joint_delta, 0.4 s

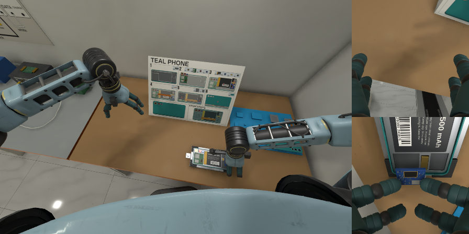R joints 67 64 -117 131 53 -80 96, 233 -270 37, -14 -25 -96, 95 -31 -6, 20, tips 19 -18 109, 19 19 109, -19 13 107, -19 -13 107. L joints 70 44 -77 104 -104 93 -31, 462 160 188, 0 0 -100, 0 -100 0, 112, tips 19 66 131, 19 -66 131, -19 -66 131, -19 66 131. Torso joints 781. Base. Camera 121 -8 665, 51 -6 -86, -11 -99 0

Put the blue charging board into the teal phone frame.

R477467496482487513514485t500503498i500496498m500501501r500499501 L500501500500500500500500 B500500500
